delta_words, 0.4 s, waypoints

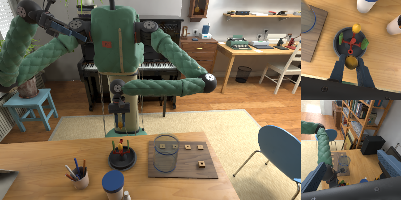R -298 155 708, 89 37 -25, -9 -39 -92, 110. L -155 619 696, 4 93 -37, -99 0 -10, 24. Camera 840, 1 55 84, 100 -2 0

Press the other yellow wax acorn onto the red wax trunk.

R away 1 tipaway 0 L left 4 down 1 tipaway 0 close 24
